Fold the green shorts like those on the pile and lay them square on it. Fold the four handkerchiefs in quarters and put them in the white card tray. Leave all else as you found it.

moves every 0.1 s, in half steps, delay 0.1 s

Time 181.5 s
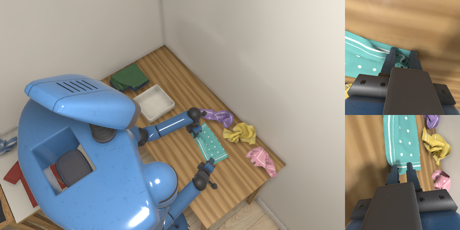C559 R537889406534558574559426531020e462841307 L515897453500600500444500583030e441839421

R494472473 L498464501
R497470462497502502500 L499458503
R502474451493502504500 L499462503
R508480445494504506500 L499470503
R512484445494504506500 L500474504
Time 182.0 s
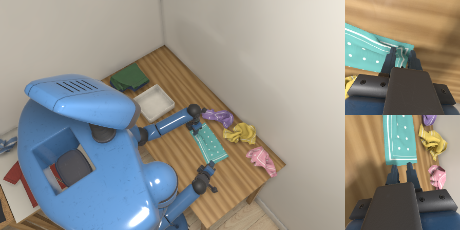C559 R537882398533561572561428533020e456840305 L515888453500600500444500583030e442839422

R512486445492504505500 L500474504
R512484445492504505500 L500474504
R511484446492504505500 L501476502
R507488455493504504500 L501480502
R506492468495502503500 L501486502
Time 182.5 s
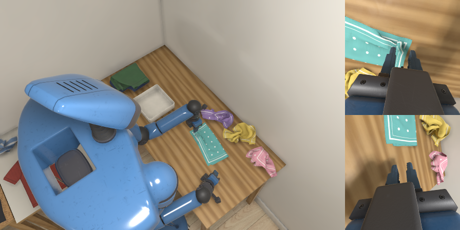C559 R540877381532568566567434535020e447838310 L515880454500600500444500583030e444839423

R504494483 L500492500
R502498496498500501500 L500498500
hold
hold
L501510497500500500497
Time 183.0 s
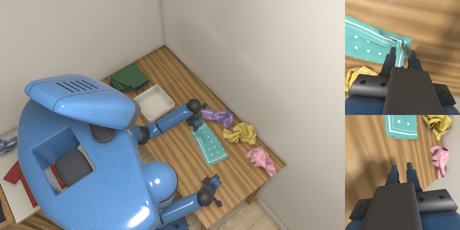C559 R541877378532570564568436536020e447838311 L515879454500600500444500583030e444838423

L501524494500500500497
L501536494
L503546493
L503552493
L501550494
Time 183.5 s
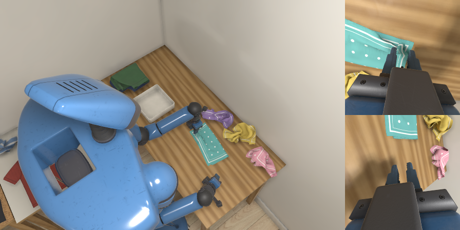C559 R541877378532570564568436536020e447838311 L516886453500600500444500583027e443839422

L500540496
L499528498
hold
L500502500
L500500500
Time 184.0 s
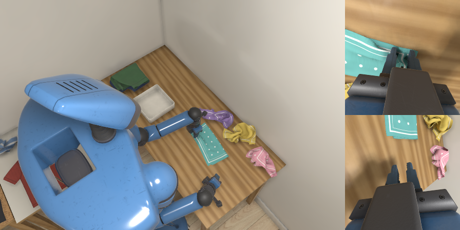C559 R541877378532570564568436536020e447838311 L516896452500600500444500583027e442839422

hold
L500500500500500500497
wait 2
L500498500
hold
L500500500500500500497
L500500500
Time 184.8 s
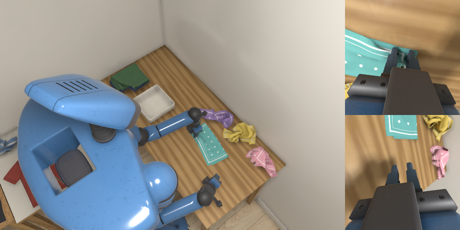C559 R541877378532570564568436536020e447838311 L516896452500600500444500583021e442839422

L500500500500500500497
hold
L500498500500500500497
hold
L500500500500500500497
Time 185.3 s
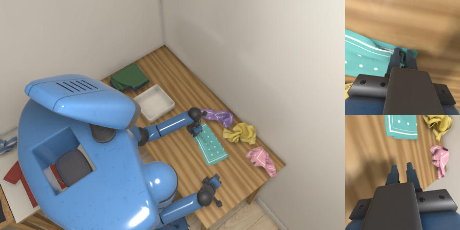C559 R541877378532570564568436536020e447838311 L516896452500600500444500583015e442839422

hold
L500500500500500500497
hold
L500500500500500500497
hold
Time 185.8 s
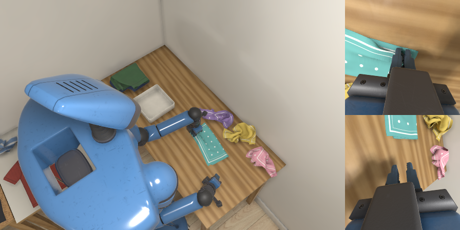C559 R541877378532570564568436536020e447838311 L516896452500600500444500583009e442839422

hold
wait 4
L497496502
L493492504
L491490508
L489490509
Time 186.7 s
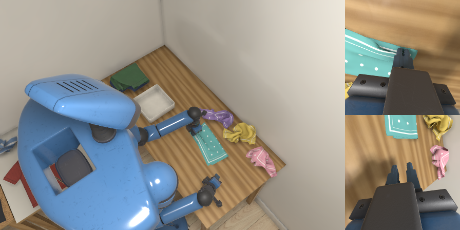C559 R541877378532570564568436536020e447838311 L515895453500600500444500583003e442839422

L486496511
L484502512
L486504511
L490504506
L495502503
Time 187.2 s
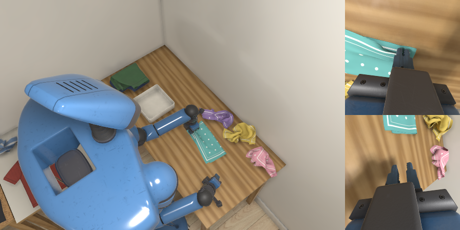C559 R541877378532570564568436536020e447838311 L511895456500600500444500583003e439840422

hold
hold
L500494500
L498490501
L498486501
L498482501
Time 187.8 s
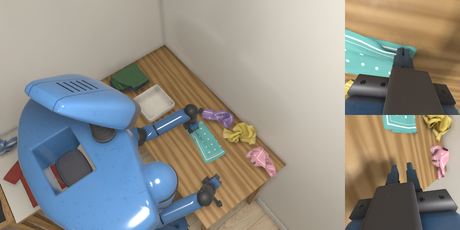C559 R541877378532570564568436536020e447838311 L511894456500600500444500583003e439840422

L498480501
L497480502
L497484502
L498488501
hold
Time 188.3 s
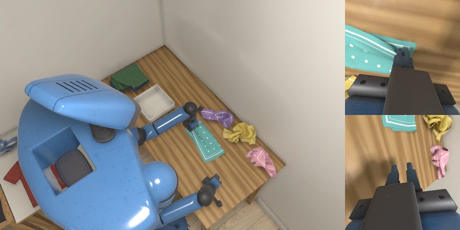C559 R541877378532570564568436536020e447838311 L510889457500600500444500583003e439840422

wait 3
L500500500500500500540
L500500500500500500540
L500498500500500500540
L500498500500500500540
L500500500502500499536
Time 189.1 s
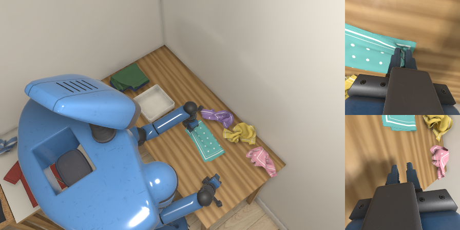C559 R541877378532570564568436536020e447838311 L510888457500600500444500583027e439840422

hold
L499500498500500500500
hold
hold
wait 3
L500496500
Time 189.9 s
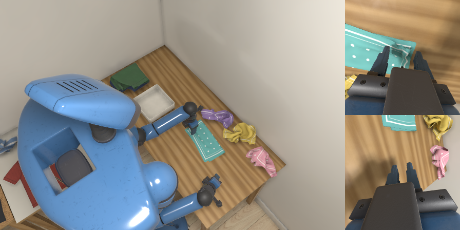C559 R541877378532570564568436536020e447838311 L510888457500600500444500583056e439840422

L500490500
L499486503
L499486503
L498486501
L500484500
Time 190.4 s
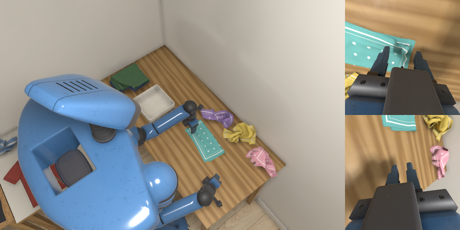C559 R541877378532570564568436536020e447838311 L510886457500600500444500583056e439840422

L500488500
hold
hold
L510500494
L522498486500502500500
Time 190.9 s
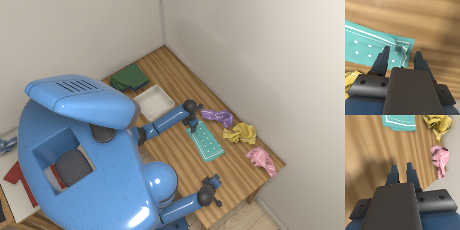C559 R541877378532570564568436536020e447838311 L510884457500600500444500583056e439840422

L534498476
R500500500 L545496469500502500500
L550496466500504500500
L551496468500504500500
L549496469500504500500
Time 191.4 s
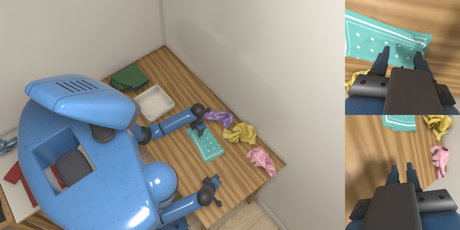C559 R541877378532570564568436536020e447838311 L521883449500600500447499585056e446838422

L545496469499504498500
L536498475
L527498483
L515498490
hold
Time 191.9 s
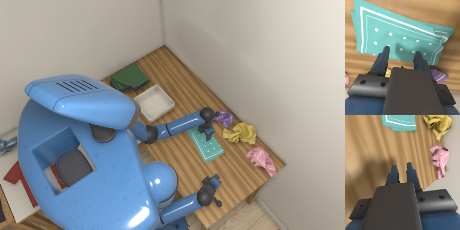C559 R541877378532570564568436536020e447838311 L532882443500600500449500586056e455834421

hold
hold
L500514500500502500500
L500528500
L498538501
L498542501
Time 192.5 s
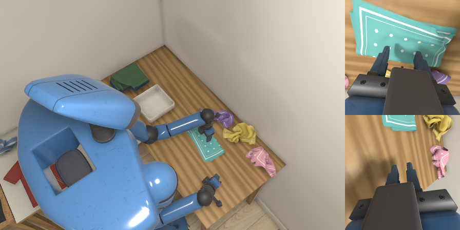C559 R541877378532570564568436536020e447838311 L532887443500600500449500586056e455834421

L497540499
L497532499
L500524500
L500516500
L500510500
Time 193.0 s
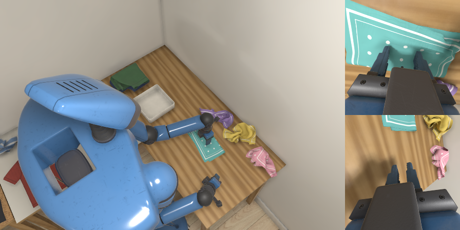C559 R541877378532570564568436536020e447838311 L531896443500600500449500586056e454834421

L500506500
hold
hold
L500502500500502500497
hold
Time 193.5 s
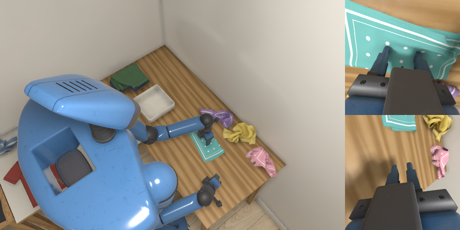C559 R541877378532569564568436536020e447838311 L531897443500600500449500586056e454834421

hold
hold
L500502500500500500497
hold
L500502500500500500497
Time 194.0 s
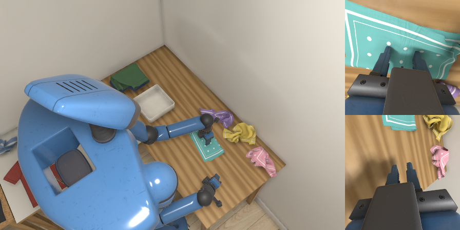C559 R541877378532569564568436536020e447838311 L531897443500600500450500587051e455834421

hold
L498502501500498500497
hold
L500502500500500500497
hold
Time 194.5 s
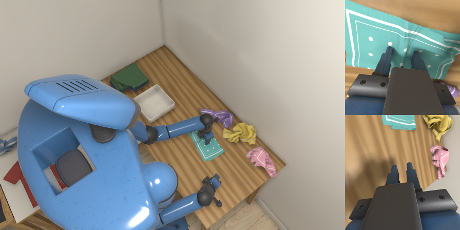C559 R541877378532570564568436536020e447838311 L531897443500600500449500586042e454834421

L499502498500500500497
hold
L500502500500500500497
hold
L498502501500500500497
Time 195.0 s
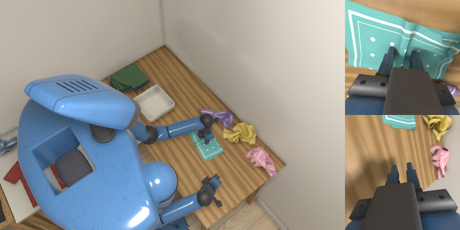C559 R541877378532570564568436536020e447838311 L532897443501600500450500586037e454834421

hold
L500502500500500500497
hold
L500502500500500500497
hold
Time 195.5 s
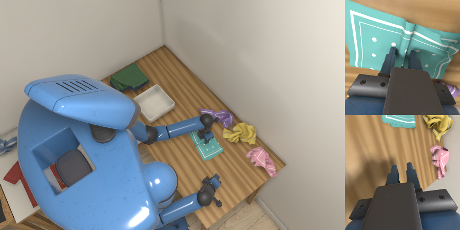C559 R541877378532569564568436536020e447838311 L531897443501600500450500586029e454834421

L500502500501500502497
hold
L497502499500500500497
hold
L500502500500500500497
